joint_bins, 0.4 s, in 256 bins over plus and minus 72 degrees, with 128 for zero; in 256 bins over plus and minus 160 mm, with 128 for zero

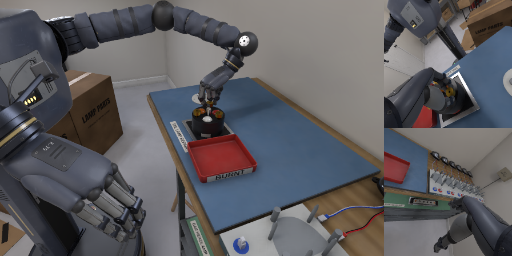R joints 68 69 -44 136 70 -95 58, 430 -262 208, 0 0 -100, 100 0 0, 96, tips 15 -12 123, 21 106 124, 4 106 125, -13 107 122, -28 104 102. L joints 100 36 -112 61 135 -102 -126, 541 261 104, 0 0 -100, 85 52 0, 15, tips 14 -31 124, 25 -62 125, 6 -60 125, -10 -43 56, -22 -42 51. Torso joints 691. Base. Camera 595 -430 497, -14 79 -59, 98 18 1

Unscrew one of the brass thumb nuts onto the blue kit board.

128 128 128 128 128 128 128 255 128 128 128 128 128 128 128 128 128 128 128 128 128 128 128 136 152 123 157 135 176 192 0 128 130 129 128 127 128 128 127 128 128 128 128 128 128 128 128 128 128 128
